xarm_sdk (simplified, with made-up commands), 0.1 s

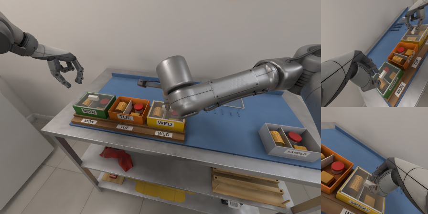R 558 -32 125, 6 4 -100, 97 -23 4, 13, tips 16 36 134, 25 65 135, 7 65 135, -11 44 66. L 585 327 214, 0 0 -100, -82 57 0, 21, tips 15 -32 135, 25 -69 136, 7 -69 136, -11 -44 71. Base. Head 0 42. Camera 139 2 491, 74 0 -67, 0 -100 0
right.set_servo_cartesian([558.2, -32.1, 124.9, 177.5, -3.2, 77.0])
right.set_gripper_position(109)
right.move_thumb(16.1, 36.0, 134.4)
right.move_index(25.1, 65.4, 135.5)
right.move_middle(6.8, 65.5, 135.2)
right.move_ring(-10.6, 44.4, 66.2)
left.set_servo_cartesian([585.3, 326.7, 214.1, 179.9, -0.2, -125.0])
left.set_gripper_position(173)
left.move_thumb(15.4, -31.8, 134.5)
left.move_index(25.1, -68.9, 135.5)
left.move_middle(6.6, -69.4, 135.6)
left.move_ring(-10.8, -43.5, 71.2)
base.move(0.0, 0.0, 0.0)
head.move(-0.1, 41.9)

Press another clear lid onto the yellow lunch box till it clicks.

right.set_servo_cartesian([562.2, -42.0, 142.0, 177.5, -3.1, 79.0])
right.set_gripper_position(136)
right.move_thumb(15.1, 34.0, 134.4)
right.move_index(25.1, 68.4, 135.5)
right.move_middle(6.8, 68.4, 135.2)
right.move_ring(-10.6, 43.4, 69.2)
left.set_servo_cartesian([585.3, 326.7, 213.8, 179.9, -0.1, -125.0])
left.set_gripper_position(170)
left.move_thumb(15.2, -32.8, 134.0)
left.move_index(25.1, -68.6, 135.1)
left.move_middle(6.6, -68.7, 134.8)
left.move_ring(-10.8, -43.0, 71.7)
base.move(0.1, 0.1, 0.0)
